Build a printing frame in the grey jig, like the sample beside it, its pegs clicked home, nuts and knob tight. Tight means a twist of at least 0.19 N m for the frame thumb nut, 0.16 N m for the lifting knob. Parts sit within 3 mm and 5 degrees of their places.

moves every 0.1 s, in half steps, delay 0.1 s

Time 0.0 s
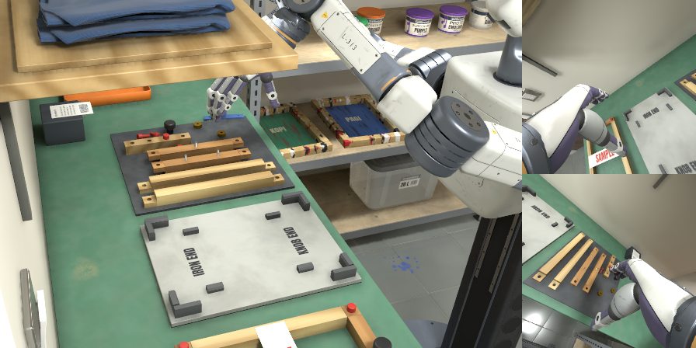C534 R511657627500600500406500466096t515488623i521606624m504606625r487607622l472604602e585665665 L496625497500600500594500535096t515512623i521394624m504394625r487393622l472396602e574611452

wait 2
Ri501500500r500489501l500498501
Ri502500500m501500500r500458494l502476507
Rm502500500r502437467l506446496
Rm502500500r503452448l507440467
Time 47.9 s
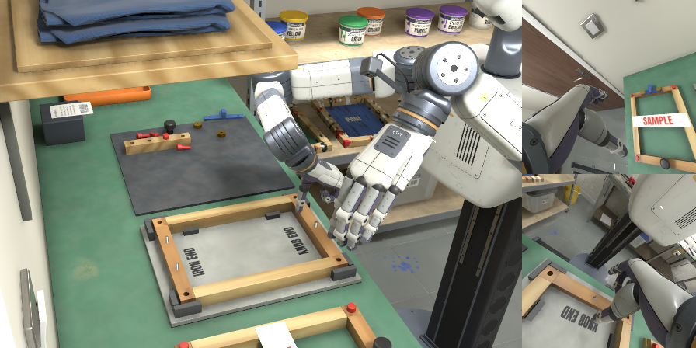C534 R541701529500600501594500534065t515494624i519602625m505545587r490540565l478539560e513662595 L539625419500600500572500569096t515512623i521394624m504394625r487393622l472396602e625621417

Rm501500495
hold
Rm500500499
hold
R496488504500504500500t500518502i499488501
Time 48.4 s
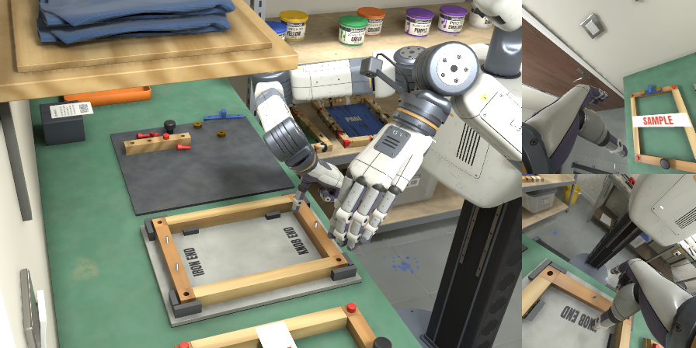C534 R541701529500600501594500534071t515488623i516604624m506544574r490540565l478539560e513662595 L539625419500600500572500569096t515512623i521394624m504394625r487393622l472396602e625621417

R486466514500510500500
R462462536500524500500t500515501i500487500
R432484565500546500500t500511500i500489500
R410506588499562499500t500512500i500488500
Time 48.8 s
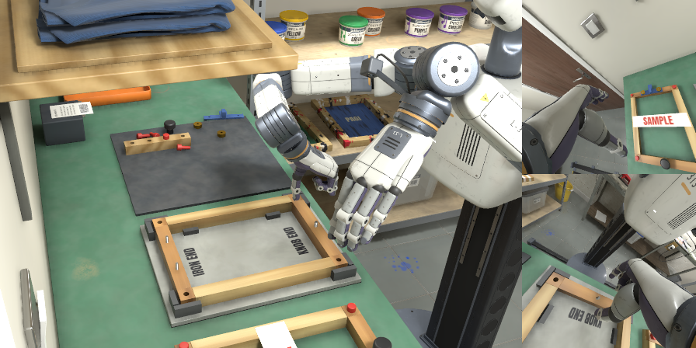C534 R536695533500600501597500522045t515506625i515589625m506544574r490540565l478539560e513659600 L540625419500600500572500569096t515512623i521394624m504394625r487393622l472396602e625621417

R403514598499566499500t500512500i500488500e539488634
R401514597500566500500t500510500i500488500e544484620
R403514595501566501500t500509500i500489500e547484603
R404514594501566501500t500502500i500494500e550484592
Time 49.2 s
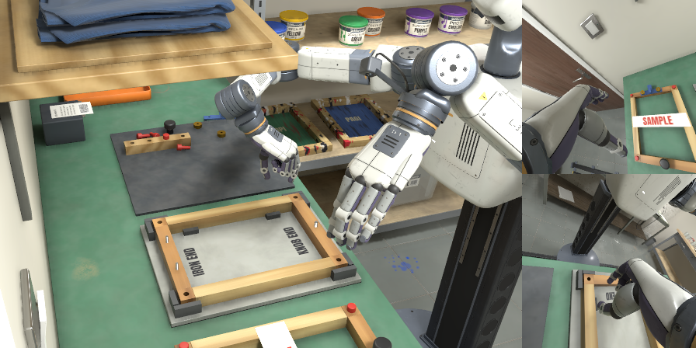C534 R516698552501600500597499476023t515520625i515574626m506544574r490540565l478539560e520657626 L539625419500600500572500569096t515512623i521394624m504394625r487393622l472396602e625621417

R403514595499568501500t500504500i500496500
R404514594499566501500t501505499i501494499
R404514594501566501500t500501500i500498500
R404514594501566501500t500500499i500501500
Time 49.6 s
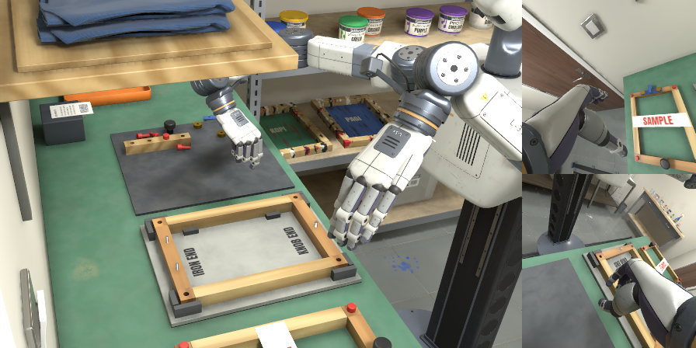C534 R496701572501600500575499434014t515526624i516566625m506543574r490540565l478539560e529655642 L539625419500600500572500569096t515512623i521394624m504394625r487393622l472396602e625621416

R403512595501566501500
R403512595500566503500
R404514594500566503500t500500501
R404514594500566500500t500500501
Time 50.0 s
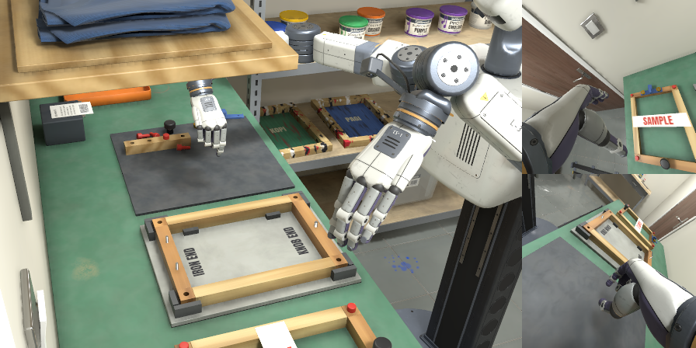C534 R476704591500600500536500407016t515525624i516568625m506544574r490540565l478539560e534653648 L539625419500600500572500569096t515512623i521394624m504394625r487393622l472396602e625621416

R403514592500566500500e497496497
R404514591501566501500
R404512591503566503500
R414512581501558501500
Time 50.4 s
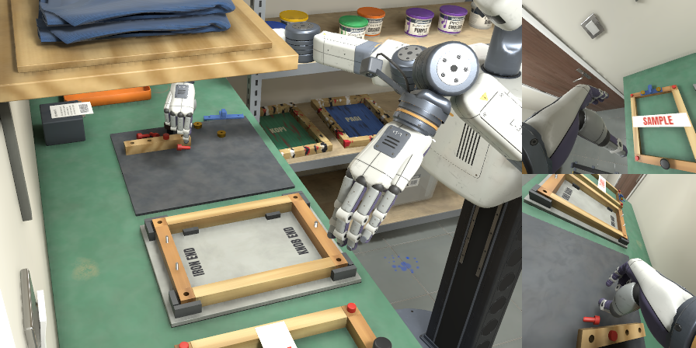C534 R456706611501600500490500401016t515525625i516568625m506544574r490540565l478539560e534653648 L539625419500600500572500569096t515512623i521394624m504394625r487393622l472396602e625621416

R424512568501550501500
R446510545501536501500
R469504523501520501500
hold
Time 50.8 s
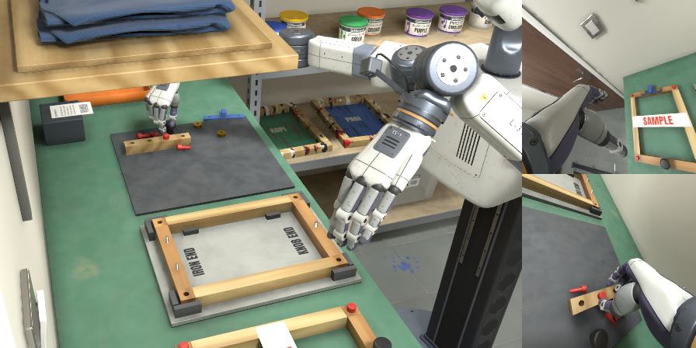C534 R443709624500600500459500409016t515525625i516568625m506544574r490540565l478539560e530655643 L539625419500600500572500569096t515512623i521394624m504394625r487393622l472396602e625621416

R497500497
hold
hold
R499500499
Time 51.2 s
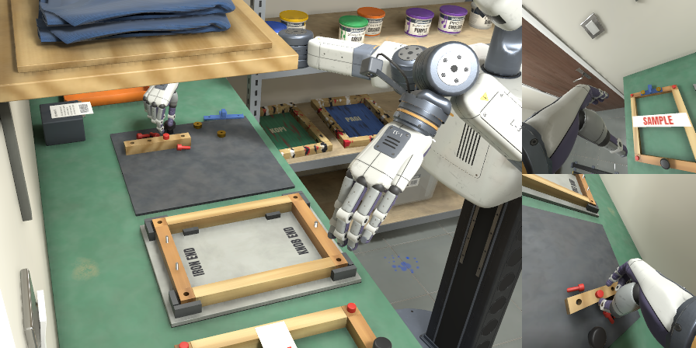C534 R442708624500600500458500409016t515525625i516568625m506544574r490540565l478539560e529655642 L539625419500600500572500569096t515512623i521394624m504394625r487393622l472396602e625621416

hold
hold
hold
R501514499
R501526499
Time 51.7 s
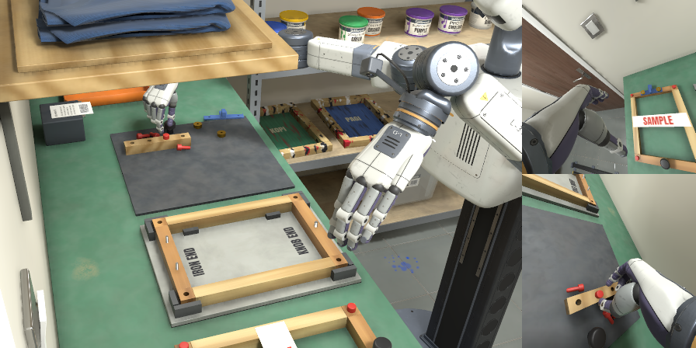C534 R442708624500600500458500409016t515525625i516568625m506544574r490540565l478539560e529655642 L539625419500600500572500569096t515512623i521394624m504394625r487393622l472396602e625621416

R501532499
R499528499
R500516500
R500506500
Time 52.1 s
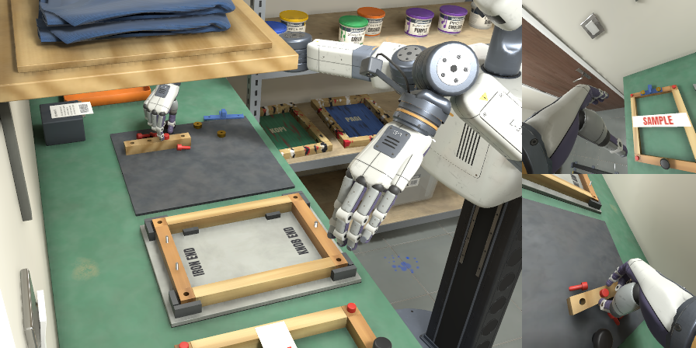C534 R442714623500600500458500409016t515525625i516568625m506544574r490540565l478539560e529657641 L539625419500600500572500569096t515512623i521394624m504394625r487393622l472396602e625621416

hold
Rt500506500i500495500
hold
Rt500506500i500495500
Rt500505500i500495500
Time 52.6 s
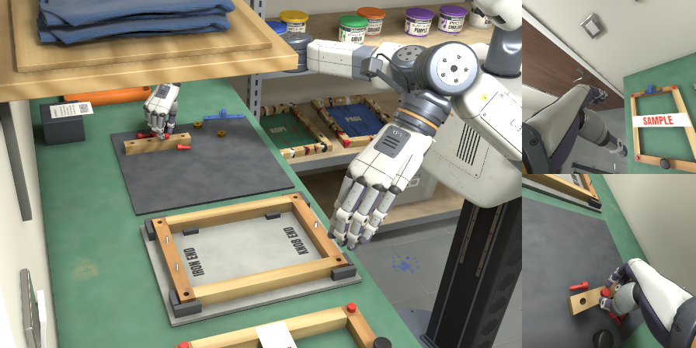C534 R442715623500600500458500409010t515529625i516565626m506544574r490540565l478539560e529657641 L539625419500600500572500569096t515512623i521394624m504394625r487393622l472396602e625621416

Rt500505500i500495500
Rt500501500
Rt500506498i501494498
Rt501511496i502489496m500500497r500501498l501501498
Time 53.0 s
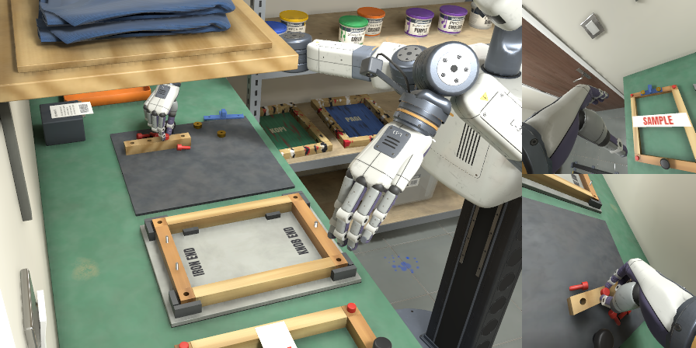C534 R442715623500600500458500409005t515532625i515562626m506544574r490540565l478539560e529657641 L540625419500600500572500569096t515512623i521394624m504394625r487393622l472396602e625621416

Rt501516495i502486495r500500497
Rt501515495m500500497r500500497l501500497
Rt501515495m500500497r500500497l501500497
Rm500500497r500500497
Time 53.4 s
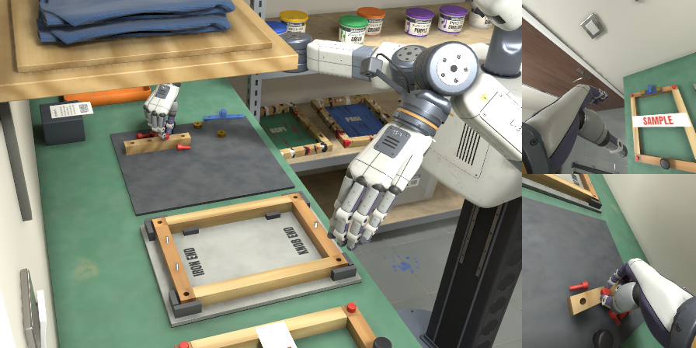C534 R442715623500600500458500409004t515533624i516560625m506544571r490540563l479539557e529657641 L539625419500600500572500569096t515512623i521394624m504394625r487393622l472396602e625621416

Rm500500497r500500497l500500498
Rm500500497r500500497l500500498
R500482500
R501452499m500500497r500501498l500501498
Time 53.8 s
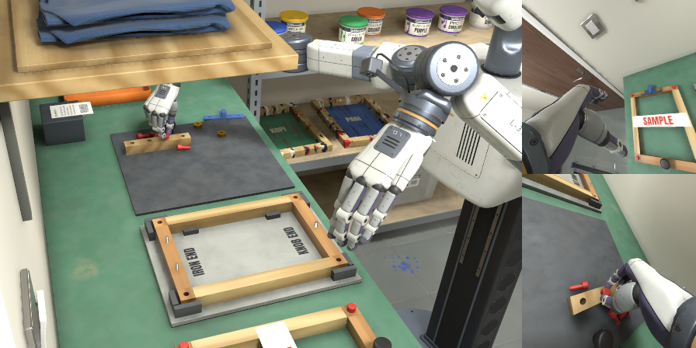C534 R442715623500600500458500409004t515534624i515561625m506544568r490540559l479539554e529657641 L539625419500600500572500569096t515512623i521394624m504394625r487393622l472396602e625621416

R523434483500488500500
R556440457500466500500m500500497e528472539
R586462433499448499500m500501498r499501499l500501499e534478542
R600484422499440499500e536486538
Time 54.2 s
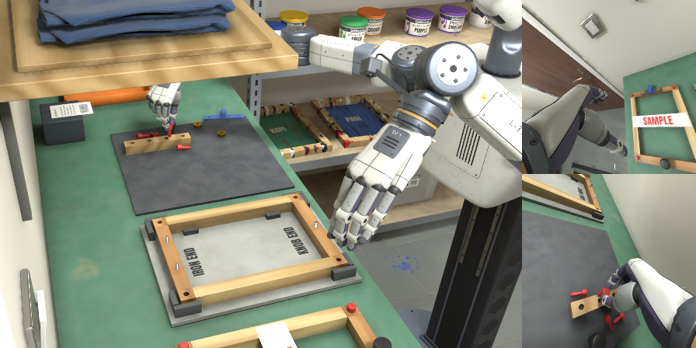C534 R447704620500600500467500405004t515534624i515561625m506544564r490541557l479540552e532653646 L539625419500600500572500569096t515512623i521394624m504394625r487393622l472396602e625621416

R606496416499436499500e530494530
R606500416499434499500i502486495m500500499r500502499l500501499e520494520
R606500419499436499500
R609502416499436499500
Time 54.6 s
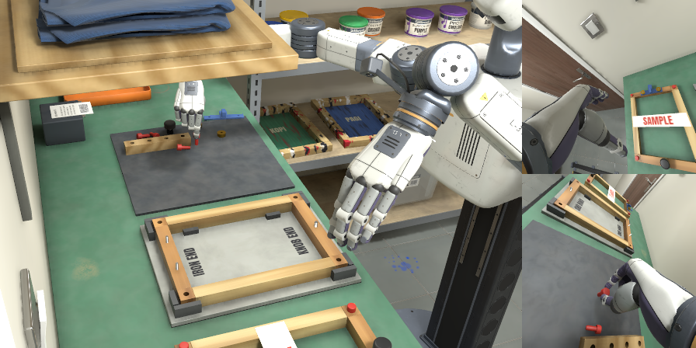C534 R467702604500600500510500401004t515534624i515561625m506545563r490542556l478542551e538651652 L539625419500600500572500569096t515512623i521394624m504394625r487393622l472396602e625621416

R609502416499436499500
R606502416499434499500
R604500415499434499500
R607500415500436497500
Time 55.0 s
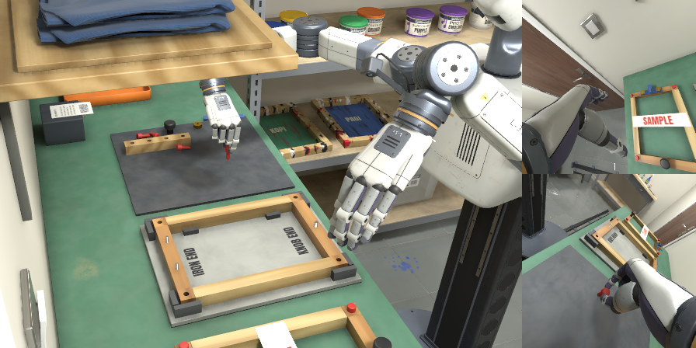C534 R489702587499600500553500415004t515534624i515561625m506545562r490543556l478542551e539651653 L540625419500600500572500569096t515512623i521394624m504394625r487393622l472396602e625621417

R607500415500436497500e467514465
R606500416500436497500e460516455
R603500419499436499500e457518449
R600502422499440499500e454520441
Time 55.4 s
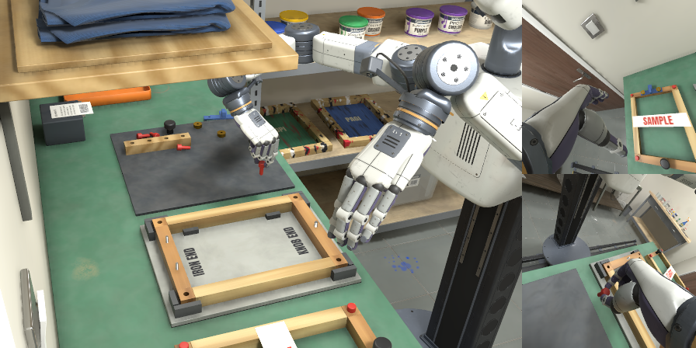C534 R511702570500600500585500447004t515534624i515561625m506545562r490543556l478542551e533654647 L539625419500600500572500569096t515512623i521394624m504394625r487393622l472396602e625620416

R582504435500450497500e459518442
R556510454500466497500
R531512477500482497500
R513510490499492499500
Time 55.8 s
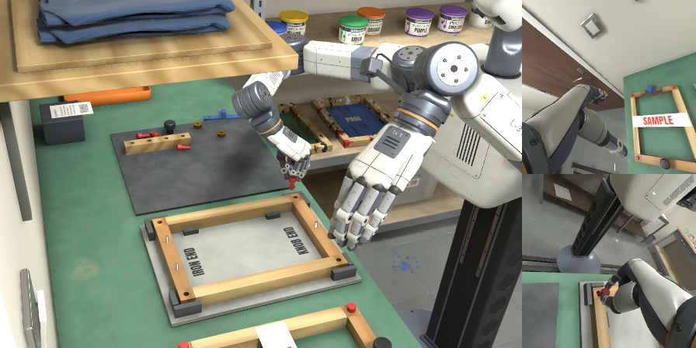C534 R528703557501600501598500480004t515534624i515561625m506545562r490543556l478542551e525657635 L539625419500600500572500569096t515512623i521394624m504394625r487393622l472396602e625621417

R503504497
hold
R500500500
hold
hold
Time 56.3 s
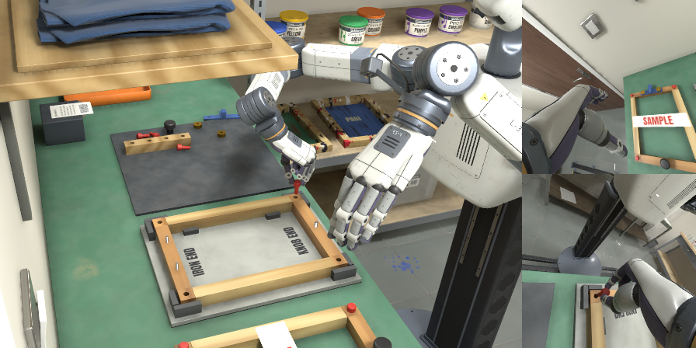C534 R530704556501600500599499483004t515534624i515561625m506545562r490543556l478542551e524658634 L539625419500600500572500569096t515512623i521394624m504394625r487393622l472396602e625621417

hold
R499504501499500499500
R497508503
R497510503499502499500
R499510501
R500510500
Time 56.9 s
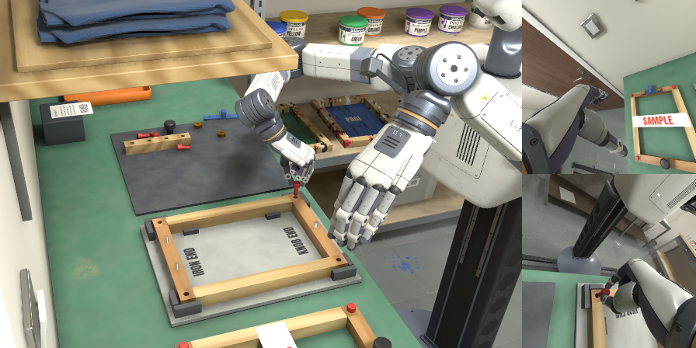C534 R530705556502600499598498483004t515534624i515561625m506545562r490543556l478542551e525659634 L539625419500600500572500569096t515512623i521394624m504394625r487393622l472396602e625621417

R500510500
R501510499
R500512500
R500512500
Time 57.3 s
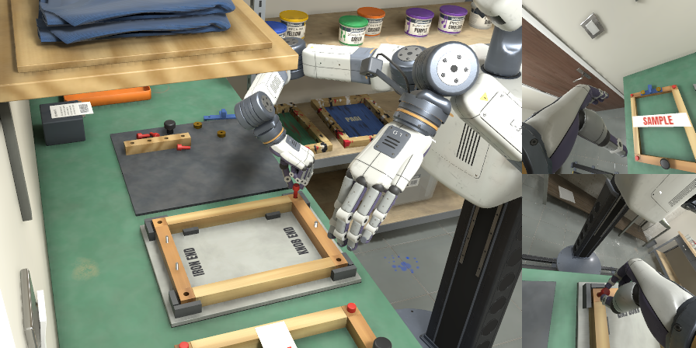C534 R530707556502600499598498482004t515534624i515561625m506545562r490543556l478542551e525659635 L539625419500600500572500569096t515512623i521394624m504394625r487393622l472396602e625621417

R500514500
R500514500
R500514500
R500512500
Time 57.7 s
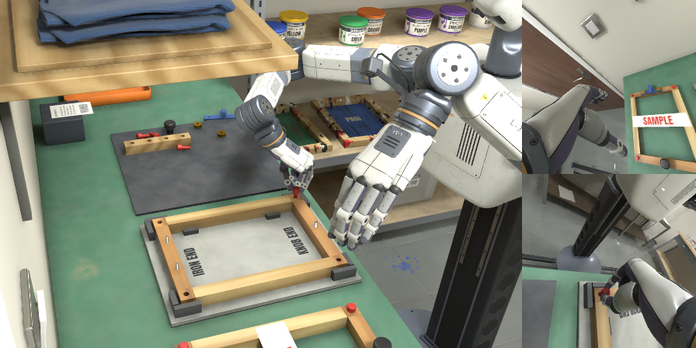C534 R530710556502600499598498482004t515534624i515561625m506545562r490543556l478542551e525660635 L540625419500600500572500569096t515512623i521394624m504394625r487393622l472396602e625621417

Rt503514495
hold
hold
R500506500t502518494i503482493m500500501
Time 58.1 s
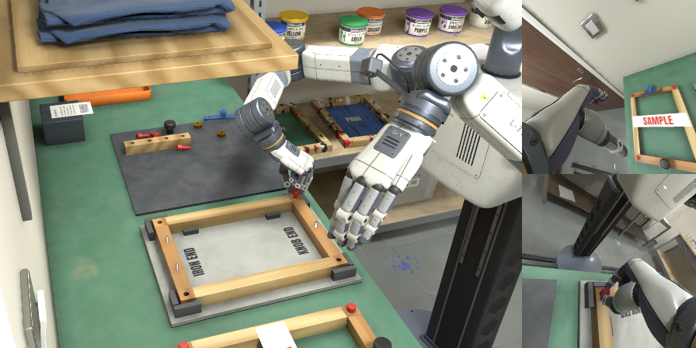C534 R530711556502600499598498482004t516534624i515561625m506545562r490543556l478542551e525661634 L539625419500600500572500569096t515512623i521394624m504394625r487393622l472396602e625621417

R499512501t503529488i505472487r500500501l501499501
R499514501t505534484i507467483
R500516500t505534483i507467482
R500520500i506466482r500500499l500500499
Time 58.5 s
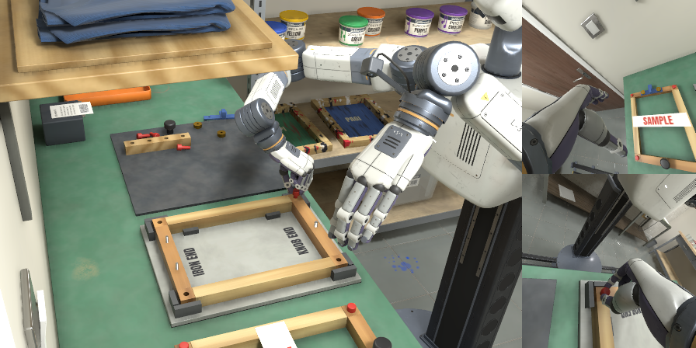C534 R530711556502600499598498482003t516535624i516560625m506545563r490543557l478541551e525661634 L540625419500600500572500569096t515512623i521394624m504394625r487393622l472396602e625621417

R499524501
R499526501
R499524501
hold
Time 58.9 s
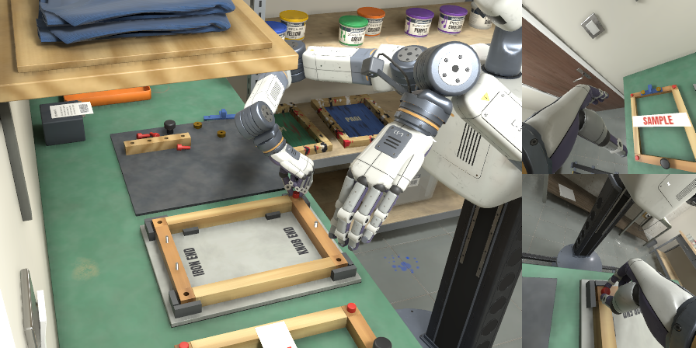C534 R530714556502600499598498482003t516535624i516560625m506545563r490543556l478541551e525662634 L540625419500600500572500569096t515512623i521394624m504394625r487393622l472396602e625621417

hold
hold
R499510501t502527489i504474488
R499504501t500509497i501491497
R499498501t500499500i500501500
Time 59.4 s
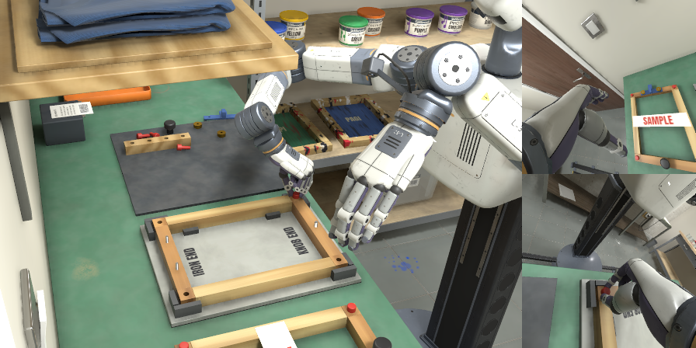C534 R530714556502600499598498482003t516535624i516560625m506545563r490543556l478541551e525662634 L540625419500600500572500569096t515512623i521394624m504394625r487393622l472396602e625621417

R499492501t500497500i499503500
R500492500t501495500i500504500
Rt500492500i499505499m500498503r500498504l500500503
Rt499494501i499504500m500499504r500499504l500499503
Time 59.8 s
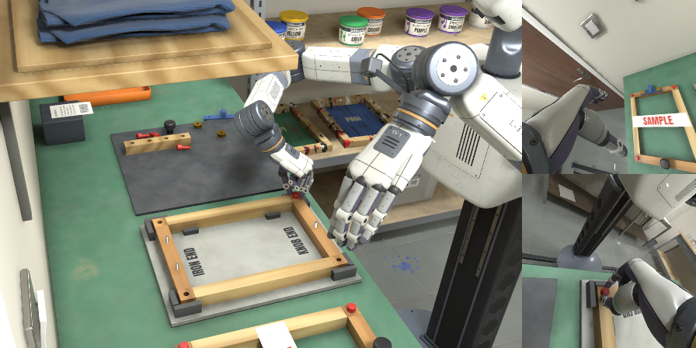C534 R530713556502600499598498482008t516532624i516564625m506545563r490543556l478541551e525661634 L539625419500600500572500569096t515512623i521394624m504394625r487393622l472396602e625621417

Rt499497500i499501500m500500506r500498507l501498506
Rm500500506l500499504
R497488503500502500500i500499500m500501504r500500503l500500503
R492464506500508500500m500500502r500500502l500500502
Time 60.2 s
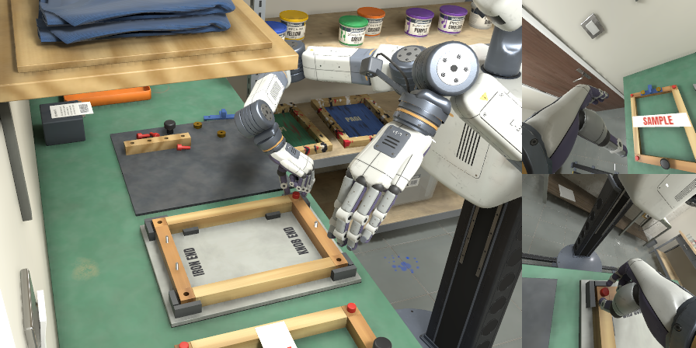C534 R530712556502600499598498482015t515526624i515568625m506544570r490540563l478539556e525661634 L539625419500600500572500569096t515512623i521394624m504394625r487393622l472396602e625621417

R477460517500526500500t500503500i500497500m500500503r500500502l501499502
R459480533500548500500t501514497i502486496m500500501r499500500l501500500
R446500545500562500500t500504500i500495499m500500502r500500501l501500501
R444506548500566500500t501514496i502486495m500500499r500500499l500500499
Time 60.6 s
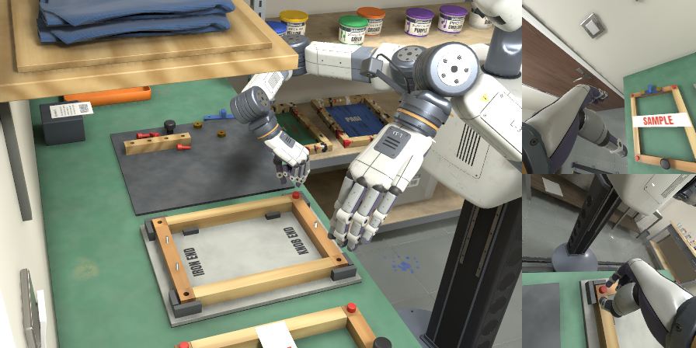C534 R525707559502600499594498465007t515531623i516562624m506544573r490540565l479539558e528658640 L540625419500600500572500569096t515512623i521394624m504394625r487393622l472396602e625621417

R442506547500566500500t500500501i500501500m500500501r500500501l500500501
R442508547500568500500t500493502i499508503r500500501
R441506546501566501500i498511504
R442506547501568501500
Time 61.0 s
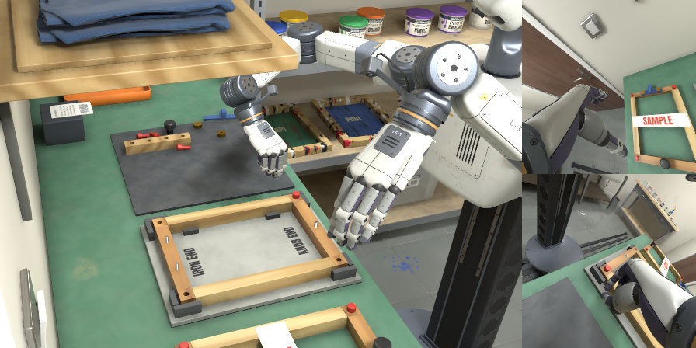C534 R513708569502600498568498426001t516535623i516559624m507544574r490540565l479539559e538653652 L539625419500600500572500569096t515512623i521394624m504394625r487393622l472396602e625621417

R442506547500568500500
R442508547500568500500
R441508546501566501500
R444508546501566501500
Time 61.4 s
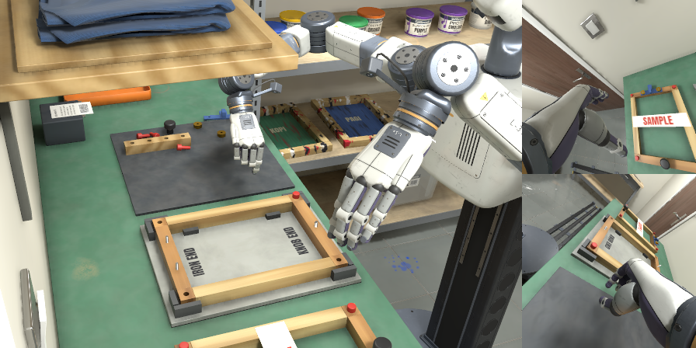C534 R501709579501600498525498403010t516529624i515564626m507544574r490540566l479539559e546648660 L539625419500600500572500569096t515512623i521394624m504394625r487393622l472396602e625621417

R442506547500566500500
R442506547500566500500
R441506546501568501500
R442506544501568501500
